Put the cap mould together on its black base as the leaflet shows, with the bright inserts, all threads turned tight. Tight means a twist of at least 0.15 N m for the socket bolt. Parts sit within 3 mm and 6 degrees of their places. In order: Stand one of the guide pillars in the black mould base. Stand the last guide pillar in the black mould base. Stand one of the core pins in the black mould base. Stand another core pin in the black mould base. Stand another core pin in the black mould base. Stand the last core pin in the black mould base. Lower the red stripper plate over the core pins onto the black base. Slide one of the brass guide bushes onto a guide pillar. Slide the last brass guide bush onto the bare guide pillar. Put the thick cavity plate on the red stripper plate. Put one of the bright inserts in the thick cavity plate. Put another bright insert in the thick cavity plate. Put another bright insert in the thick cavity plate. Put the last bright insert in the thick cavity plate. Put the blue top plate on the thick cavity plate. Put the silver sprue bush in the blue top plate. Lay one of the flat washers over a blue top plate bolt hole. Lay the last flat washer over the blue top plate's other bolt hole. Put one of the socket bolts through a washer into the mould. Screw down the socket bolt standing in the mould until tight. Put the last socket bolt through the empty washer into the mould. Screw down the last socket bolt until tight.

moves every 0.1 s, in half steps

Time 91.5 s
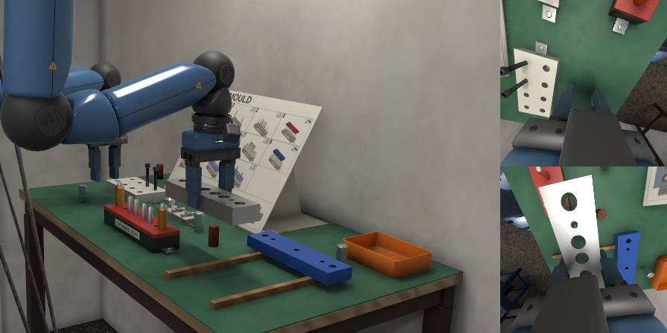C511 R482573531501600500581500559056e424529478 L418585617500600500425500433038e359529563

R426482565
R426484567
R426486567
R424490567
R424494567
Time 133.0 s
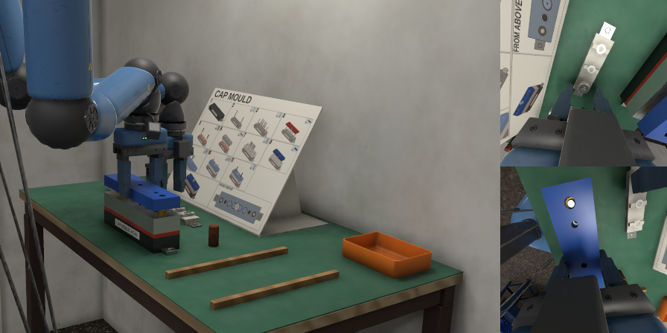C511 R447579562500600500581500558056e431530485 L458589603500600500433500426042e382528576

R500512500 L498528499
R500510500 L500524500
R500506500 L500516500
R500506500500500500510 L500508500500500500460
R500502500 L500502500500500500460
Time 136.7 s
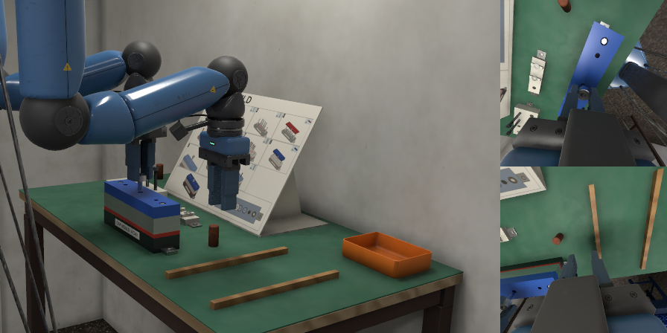C511 R490575534500600500559500419030e429530482 L447571562500600500433500426022e370530571

L500502500
hold
hold
L500500500
L499504502501500498500
L501506503
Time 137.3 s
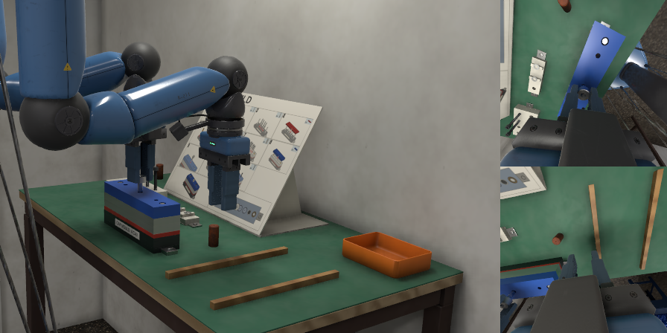C511 R490575534500600500559500419030e429530482 L447572562500600500433501426022e370530571

L500508500
L500508500
hold
hold
L500500500
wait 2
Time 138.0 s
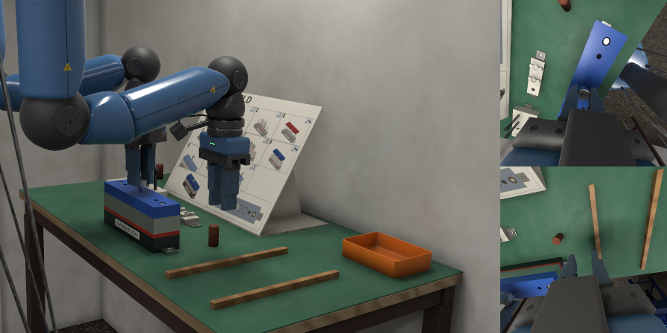C511 R490575534500600500559500419030e429530482 L448573562500600500433501426022e369530571

L500510500
L500520500
L500518500
L500512500498500499510
hold
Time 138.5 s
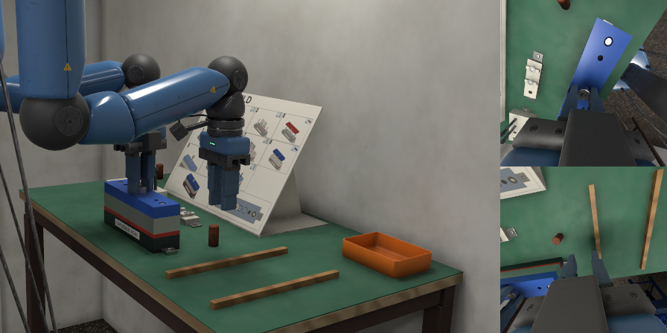C511 R490575534500600500559500419030e429530482 L448577562501600500433500426022e369530571

L500500500500500500500
hold
hold
hold
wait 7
L500496500
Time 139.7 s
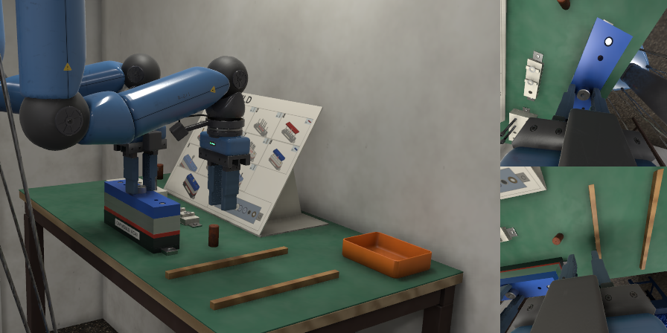C511 R490575534500600500559500419030e429530482 L448577562501600500433500426032e369530571

L500490500
L500480500
R499500504 L497472503
R488500528 L489470526500504500500
R478498558 L481470555500508500493
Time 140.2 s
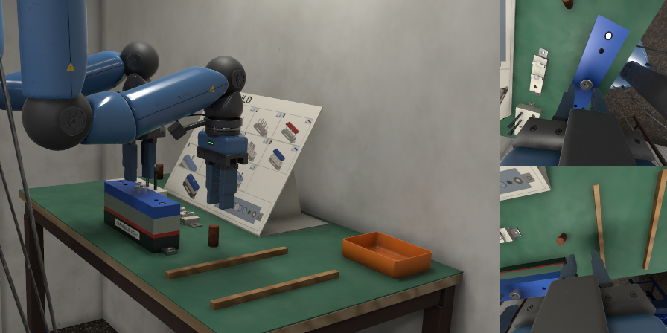C511 R488576538500600500559500419030e430530483 L446571566501600500431500427032e368530571

R470500581 L472476579500510500500
R466502592 L469486595500510500500
R465504594 L465496600502510501500
R465506594 L464500602502508501500
R463508593 L465504600502508501500
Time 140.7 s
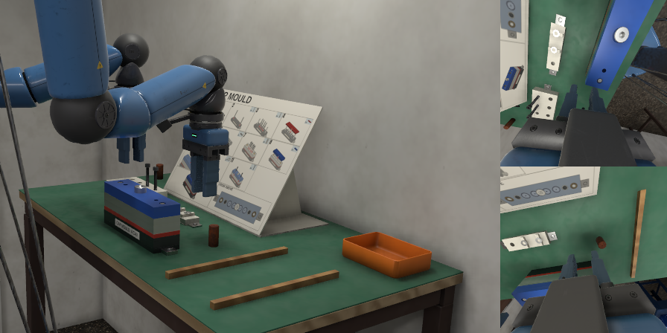C511 R479577563501600500559499419030e437529493 L437568592501600499425500433025e363530570

R463512593 L465508600501510503500
R466518592 L465514600501510503500
R469526589 L468520597502508501500
R472540573 L474528582504508501500
R480548552 L479532560504508501500
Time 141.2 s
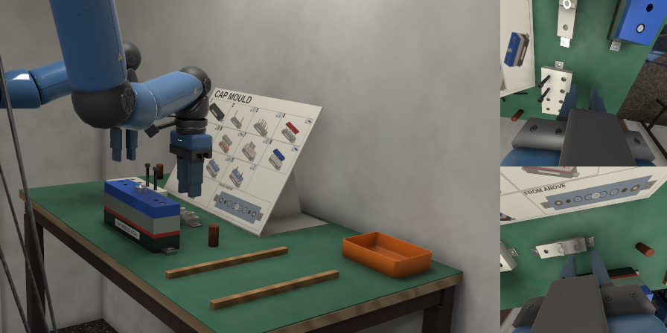C511 R470585585500600499559499419030e441525509 L429574617500600499420499440025e366530570

R491540526 L489522532502506501500
R498526506 L497508509
R501512498
R501504498
hold
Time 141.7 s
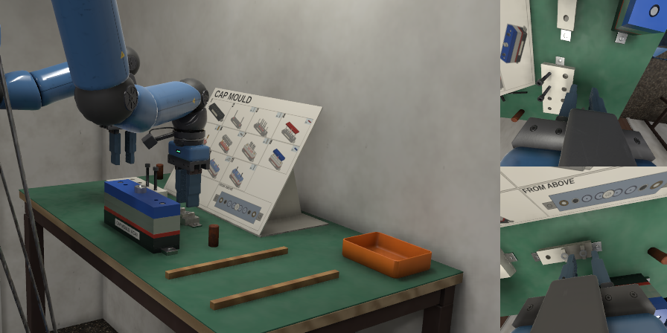C511 R469590587500600500559500419030e441524512 L428576619500600500419500442025e366530570

hold
R501510503500502500500
R501520503
R500520500 L501500498
R500516500
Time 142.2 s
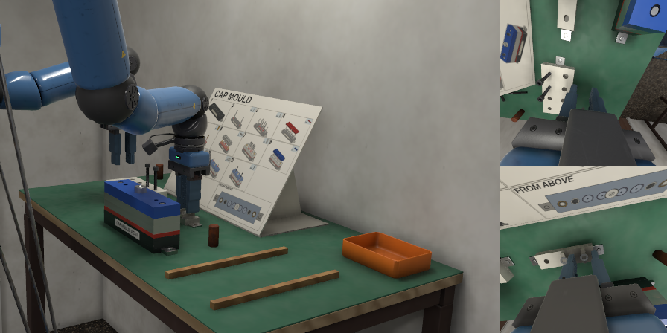C511 R469594587500600500558500419030e442524513 L428576619500600500419500442025e366530570

R500512500
R500508500
hold
R500500500
R500500500499500502470
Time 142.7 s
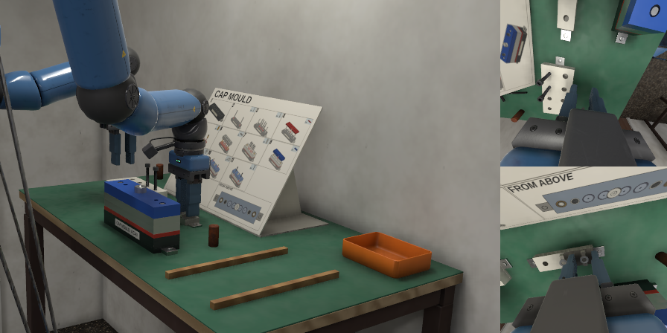C511 R469595588500600500558500419030e442524513 L428576619500600500419500441025e366530570

hold
hold
hold
hold
hold
R500498500
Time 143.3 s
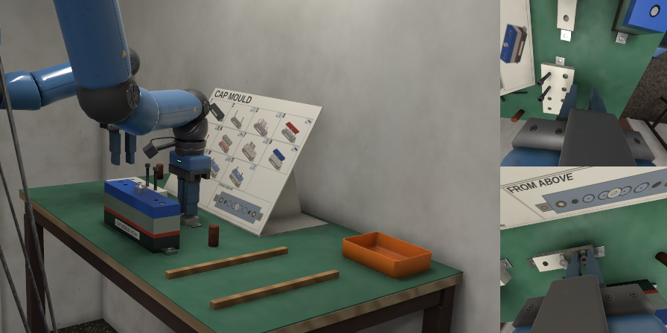C511 R469595588499600500558500419015e442524514 L428576619500600500419500441025e366530570

R500492500
R500482500
R500468500
R499454496
R494440481500502500500
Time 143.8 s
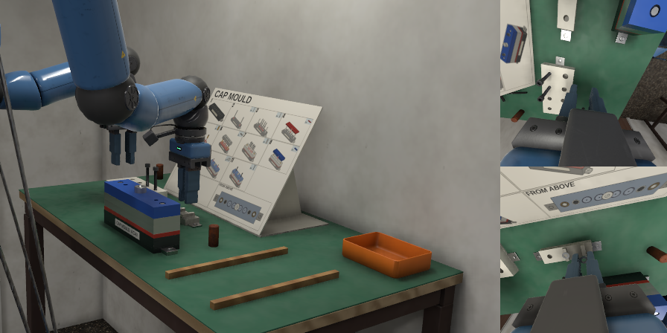C511 R469587587500600500558500419015e442524512 L428576619500600500419500441025e366530570

R488432462500504500500
R481440440498504499500
R476452424498506499500
R473464414500506500500
R472474410500506500500
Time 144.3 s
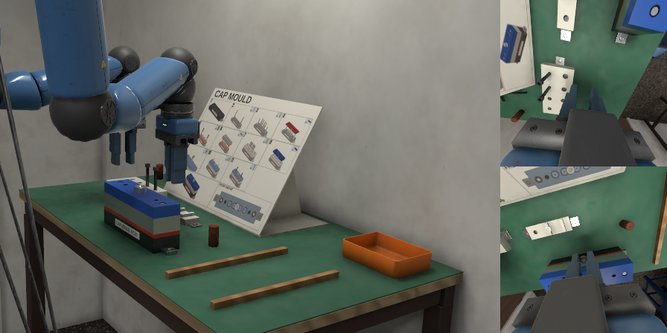C511 R463573568500600501554501416015e436529497 L428576619500600500419500441025e366530570

R473486408497506501500
R474494410497506501500
R477508426
R483522445500504500500
R492524470
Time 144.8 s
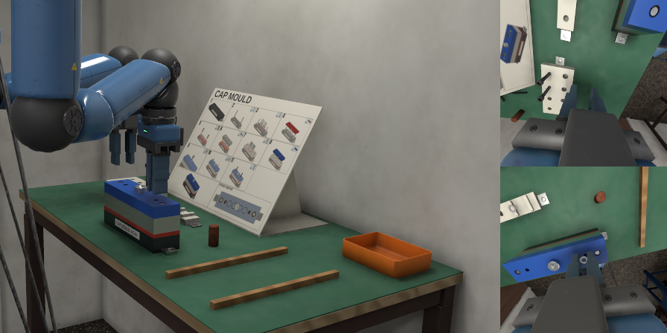C511 R458574549500600500550500414015e428529477 L428576619500600500419500441025e366530570

R497520490
hold
hold
hold
R500500500
hold
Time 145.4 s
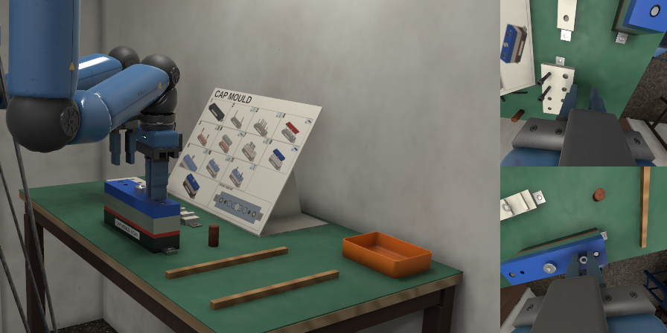C511 R457576548500600500550500414015e427529475 L428576619500600500419500441025e366530570

R500502500
R501504503498500499500
R501506503
R499504502500500500510
R498502499500500500508
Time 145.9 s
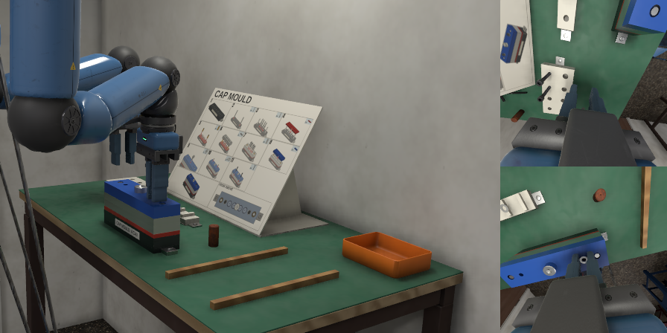C511 R458577549500600500550500413015e428529476 L428576619500600500419500441025e366530570

hold
hold
R500498500
R500490500
R501482504
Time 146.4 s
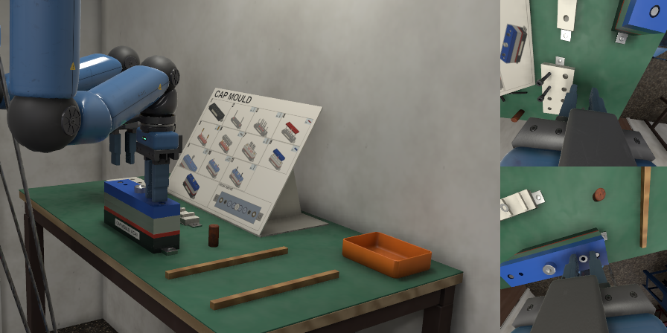C511 R457577549500600499550499414023e428529476 L428576619500600500419500441025e366530570

R503476529500498500500
R507474558500496500507
R511486584500494500500
R514500600500494500500
R514512605500494500500
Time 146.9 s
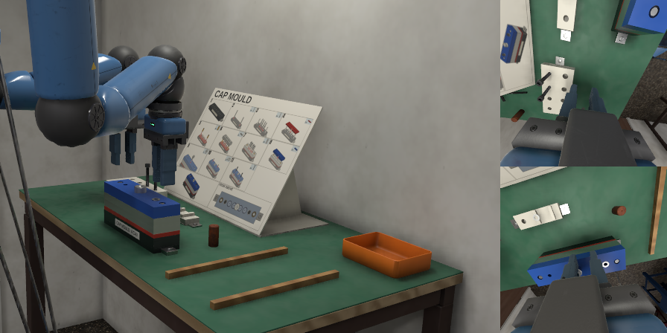C511 R460573566500600499554499416030e434529492 L428576619500600500419500441025e366530570

R512520604502494501500
R512528599502494501500
R512538593502496501500
R510552575502496501500
R506560555503496499500
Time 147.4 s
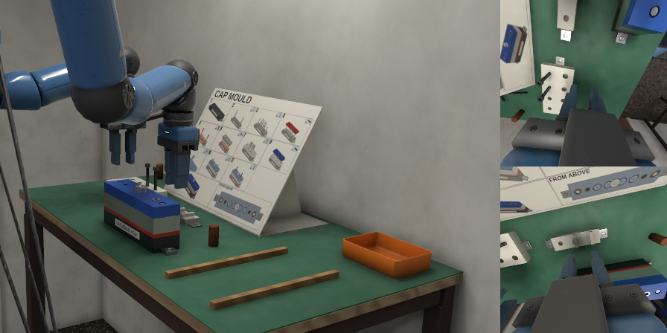C511 R463582592500600499558500418030e440524515 L428576619500600500419500441025e366530570

R503550529
R502530507
R501514498
hold
R500500500500498500500
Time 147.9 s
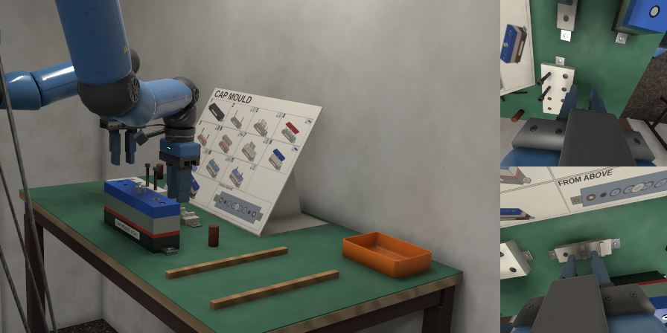C511 R463590595500600500558500419030e441522519 L428576619500600500419500441025e366530570

R500500500
hold
R500502500
R500510500
R500518500500502500500
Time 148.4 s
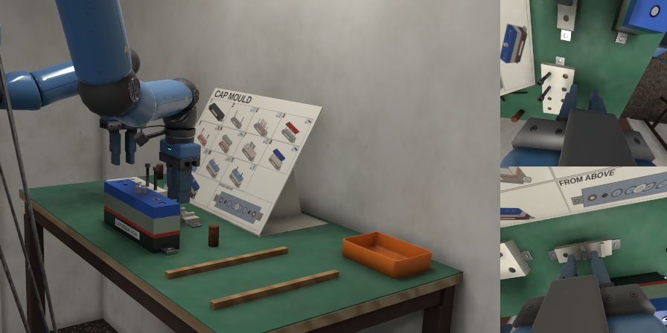C511 R463591595500600500559500419030e441522519 L428576619500600500419500441025e366530570

R500520500
R500518500
R500512500
R502506501
R500502500
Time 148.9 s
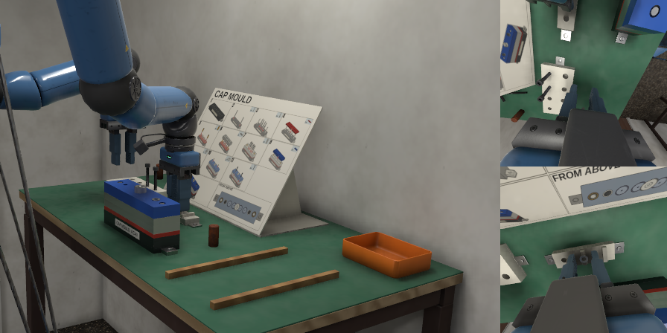C511 R464595595500600500558500419030e442521520 L428576619500600500419500441025e366530570

hold
R500500500500500500470
R500500500
hold
hold
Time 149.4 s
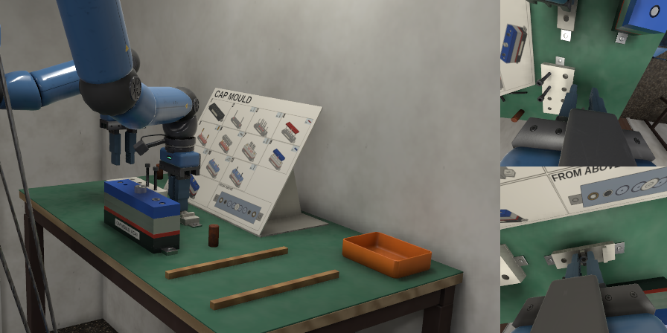C511 R464595595500600500558500419015e442521520 L428576619500600500419500441025e366530570

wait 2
R500498500
R500492500
R500482500
R500468500
R497452497
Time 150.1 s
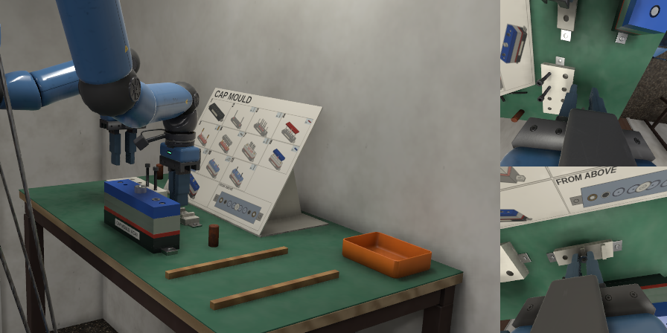C511 R464591596500600500558500419015e441522519 L428576619500600500419500441025e366530570

R484436486500498500500
R467426474499494502500
R448432461499492502500
R430448450500492500500
R422466443498492499500
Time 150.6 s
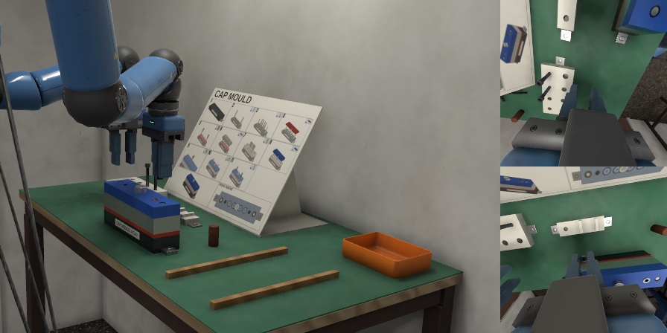C511 R453574587500600501562501422015e436526509 L428576619500600500419500441025e366530570

R423482441498492499500
R435504450499494502500
R449520463499494502500
R473524480
R492520493
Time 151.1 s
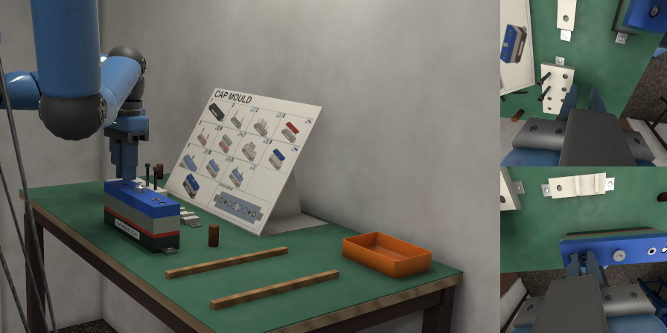C511 R438575576500600500567500426015e432529497 L428576619500600500419500441025e366530570

R498512499
hold
hold
hold
R500500500
R499502502
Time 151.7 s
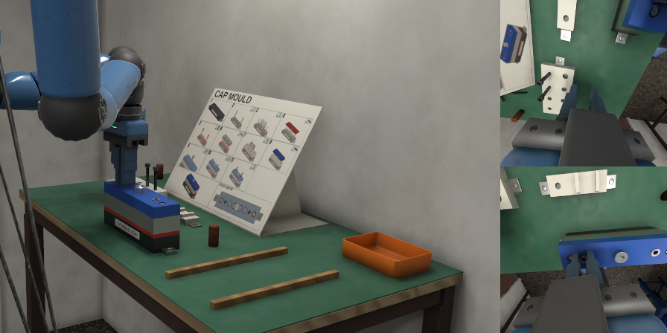C511 R438577576500600500567500425015e432529497 L428576619500600500419500441025e366530570

R499504502
R500504500500500500510
R500502500500500500508
hold
hold
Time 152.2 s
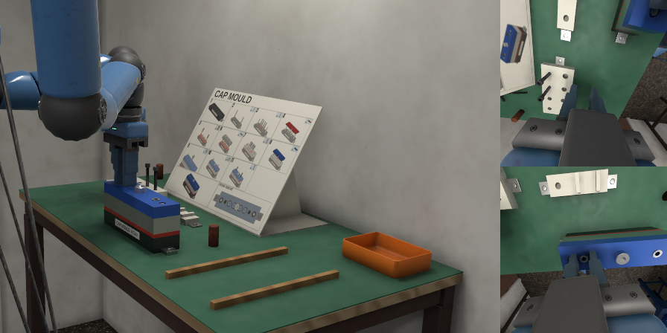C511 R438577576500600500567500425023e432529497 L428576619500600500419500441025e366530570

R500496500
R500484500
R500472500
R500480500
hold
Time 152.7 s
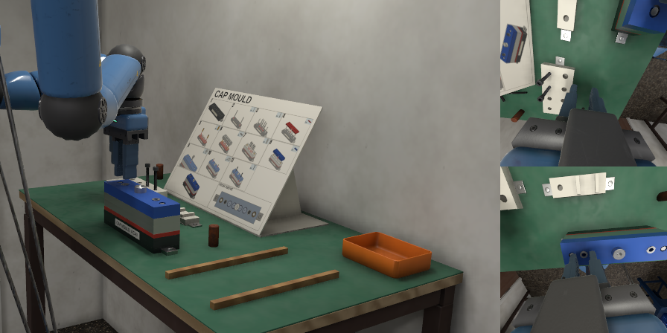C511 R438573576500600500567500425023e432529498 L428576619500600500419500441025e366530570

hold
R500498500 L500498500
R500488500e500490500 L500490500e498490499
R500472500e500474500 L500472500e498474499
R500460500e500462500 L500458500e500462500
R499452497e500458500 L500452500e500458500
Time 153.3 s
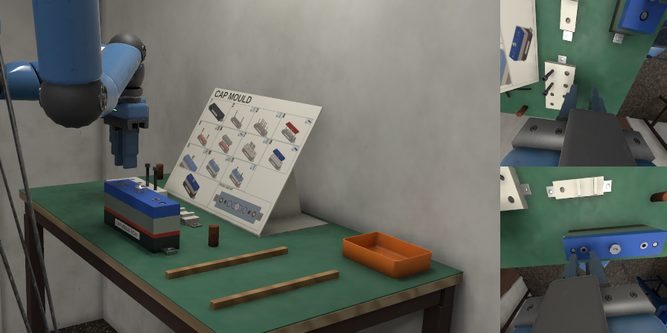C511 R438566576500600500567500425023e432524498 L428569619500600500419500441025e367525570

R499452497e500458500 L500452500e500458500
R500462500e500458500 L500462500e498458499
R500478500e501468498 L500478500e497468497
hold
hold
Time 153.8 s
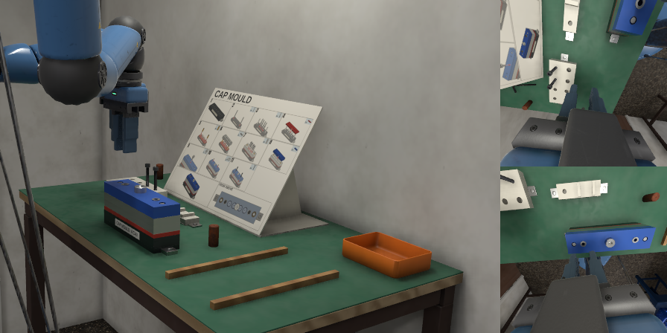C511 R437560576500600500567500425023e432515498 L428562619500600500419500441025e366516570

hold
hold
R530500474500472500500 L505498504500472500500
R560500445500446500500 L511500510500444500500
R576502427500444500500 L517500512500434500500
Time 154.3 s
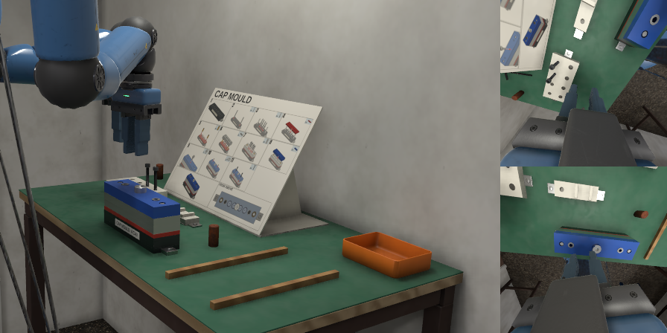C511 R446560569500600500583500444023e432516493 L430562621500600500437500422025e368516571

R582504423500448500500 L520500515500434500500
R582506423500452500500 L521502518500434500500
R582506423499454497500 L523502519500434500500
R582506423499454497500 L522504521500436500500
R582508423499454497500 L522504521500436500500
